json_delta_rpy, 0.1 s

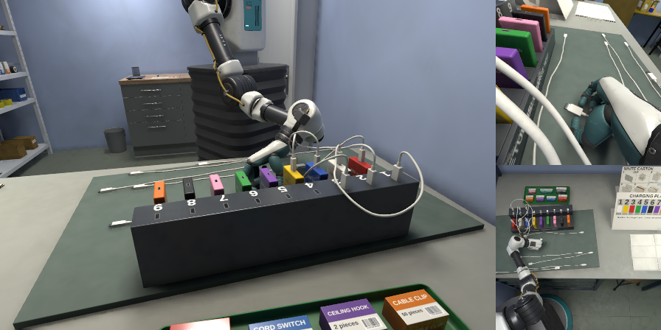R 481 -374 10, 31 -35 -88, -72 -69 1, 12, tips 18 28 107, 18 65 108, 7 46 62, -10 43 55, -23 42 50. Base. Camera 918 -809 347, -68 62 -39, 68 74 -2

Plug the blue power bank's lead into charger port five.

{"arm": {"grip": 0.07, "thumb": {"thumb_x": 0.1, "thumb_y": 4.7, "thumb_z": -1.0}, "index": {"index_x": 1.4, "index_y": -5.5, "index_z": -1.1}, "middle": {"middle_x": 0.0, "middle_y": -2.0, "middle_z": 11.9}, "ring": {"ring_x": 0.2, "ring_y": -3.6, "ring_z": 11.4}, "little": {"little_x": 2.5, "little_y": -3.0, "little_z": 10.0}}}
